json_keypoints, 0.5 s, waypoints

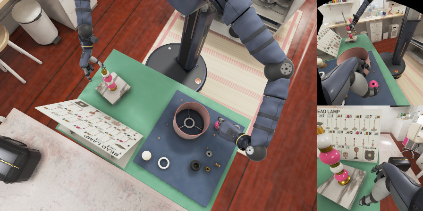R 571 -48 69, -13 56 -82, 97 23 0, 59, tips 15 -4 125, 15 97 125, 6 43 75, -10 41 66, -22 39 59. L 214 581 144, -45 -21 -87, -42 91 0, 37, tips 15 -11 124, 15 -83 126, 6 -43 74, -10 -40 66, -22 -39 60. Base. Camera 602 554 1081, -18 -24 -95, -80 60 0
{"right": {"points": [587.0, -115.2, 167.5, 532.5, -57.6, 69.1, 609.7, -39.1, 69.2], "thumb": [15.0, -4.0, 124.8], "index": [15.1, 97.4, 125.4], "middle": [6.2, 43.4, 74.6], "ring": [-9.8, 40.7, 66.2], "little": [-21.6, 39.2, 59.2]}, "left": {"points": [267.9, 606.6, 247.7, 201.6, 607.1, 143.7, 225.6, 555.1, 143.9], "thumb": [15.2, -11.0, 124.4], "index": [15.2, -83.0, 125.7], "middle": [6.3, -43.5, 74.2], "ring": [-10.0, -40.0, 65.8], "little": [-21.7, -39.3, 60.1]}, "base": [0.0, 0.0, 0.000]}

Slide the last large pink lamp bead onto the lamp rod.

{"right": {"points": [587.0, -115.5, 167.4, 532.7, -57.8, 69.1, 609.7, -39.4, 69.2], "thumb": [14.9, -4.0, 124.8], "index": [15.2, 96.9, 125.0], "middle": [6.2, 43.4, 74.7], "ring": [-9.8, 40.7, 66.4], "little": [-21.4, 39.2, 59.2]}, "left": {"points": [265.9, 606.4, 181.8, 199.4, 608.9, 78.0, 222.2, 556.6, 77.7], "thumb": [14.4, -10.7, 124.4], "index": [15.3, -83.0, 125.2], "middle": [6.3, -43.5, 73.5], "ring": [-10.1, -40.1, 65.6], "little": [-21.5, -39.4, 60.1]}, "base": [0.0, 0.1, 0.000]}
